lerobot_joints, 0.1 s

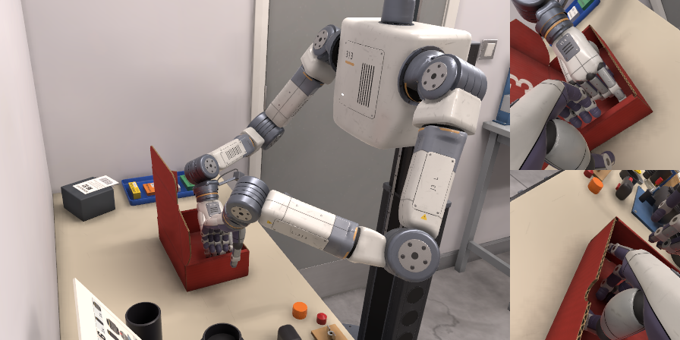R joints 24 25 -45 87 68 -68 -62, 450 -62 17, 1 3 -100, -5 100 3, 55, tips 16 31 123, 25 136 106, 4 67 125, -13 66 122, -27 69 109. L joints 22 22 -32 99 58 -80 -50, 471 69 99, 5 1 -100, -8 100 0, 47, tips 15 -16 124, 21 -77 125, 4 -78 125, -12 -78 121, -28 -80 109. Torso joints 791. Base. Camera 754 904 710, -34 -84 -41, -93 36 4
{"right_j1.pos": 24.2, "right_j2.pos": 25.3, "right_j3.pos": -44.6, "right_j4.pos": 87.4, "right_j5.pos": 67.6, "right_j6.pos": -67.8, "right_j7.pos": -62.0, "right_grip.pos": 57, "right_thumb_x.pos": 16.0, "right_thumb_y.pos": 31.1, "right_thumb_z.pos": 122.9, "right_index_x.pos": 25.0, "right_index_y.pos": 135.7, "right_index_z.pos": 105.7, "right_middle_x.pos": 3.9, "right_middle_y.pos": 66.5, "right_middle_z.pos": 125.2, "right_ring_x.pos": -12.9, "right_ring_y.pos": 66.5, "right_ring_z.pos": 122.0, "right_little_x.pos": -27.5, "right_little_y.pos": 69.2, "right_little_z.pos": 109.2, "left_j1.pos": 22.4, "left_j2.pos": 22.2, "left_j3.pos": -32.3, "left_j4.pos": 99.3, "left_j5.pos": 57.8, "left_j6.pos": -79.7, "left_j7.pos": -50.0, "left_grip.pos": 49, "left_thumb_x.pos": 15.2, "left_thumb_y.pos": -15.9, "left_thumb_z.pos": 124.4, "left_index_x.pos": 21.2, "left_index_y.pos": -77.4, "left_index_z.pos": 125.1, "left_middle_x.pos": 3.9, "left_middle_y.pos": -78.0, "left_middle_z.pos": 125.0, "left_ring_x.pos": -12.4, "left_ring_y.pos": -78.2, "left_ring_z.pos": 121.3, "left_little_x.pos": -27.7, "left_little_y.pos": -80.1, "left_little_z.pos": 109.3, "t1.pos": 790.8, "forward.pos": 0.0, "left.pos": 0.0, "turn_left.pos": 0.0}

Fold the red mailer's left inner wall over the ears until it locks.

{"right_j1.pos": 23.7, "right_j2.pos": 24.7, "right_j3.pos": -44.7, "right_j4.pos": 85.8, "right_j5.pos": 68.1, "right_j6.pos": -66.9, "right_j7.pos": -63.4, "right_grip.pos": 65, "right_thumb_x.pos": 14.9, "right_thumb_y.pos": 27.0, "right_thumb_z.pos": 124.7, "right_index_x.pos": 25.6, "right_index_y.pos": 142.5, "right_index_z.pos": 98.7, "right_middle_x.pos": 3.9, "right_middle_y.pos": 65.8, "right_middle_z.pos": 125.6, "right_ring_x.pos": -13.0, "right_ring_y.pos": 66.4, "right_ring_z.pos": 122.0, "right_little_x.pos": -27.5, "right_little_y.pos": 69.0, "right_little_z.pos": 109.2, "left_j1.pos": 21.7, "left_j2.pos": 22.0, "left_j3.pos": -32.6, "left_j4.pos": 97.1, "left_j5.pos": 57.7, "left_j6.pos": -77.9, "left_j7.pos": -51.9, "left_grip.pos": 49, "left_thumb_x.pos": 15.4, "left_thumb_y.pos": -15.6, "left_thumb_z.pos": 123.9, "left_index_x.pos": 21.2, "left_index_y.pos": -77.4, "left_index_z.pos": 125.2, "left_middle_x.pos": 4.0, "left_middle_y.pos": -77.4, "left_middle_z.pos": 124.9, "left_ring_x.pos": -12.4, "left_ring_y.pos": -78.2, "left_ring_z.pos": 121.3, "left_little_x.pos": -27.2, "left_little_y.pos": -79.6, "left_little_z.pos": 109.3, "t1.pos": 790.1, "forward.pos": 0.0, "left.pos": 0.0, "turn_left.pos": 0.0}
